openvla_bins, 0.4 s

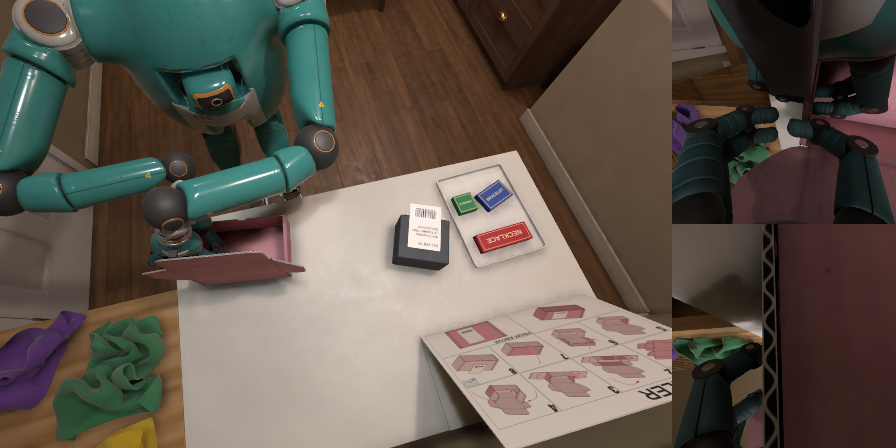R -329 100 729, 9 96 27, 99 -10 5, 4, tips 0 -10 127, 12 12 131, -12 11 130. L -348 92 687, -29 50 82, 95 8 29, 8, tips 0 12 127, 12 -13 130, -12 -13 130. Base. Camera 751, 0 -36 -93

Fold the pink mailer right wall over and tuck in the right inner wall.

127 128 128 129 129 128 0 128 128 128 128 128 128 128 128 128 130 130 135 128 128 128 27 128 131 130 128 128 128 128 128 128 128 128 128
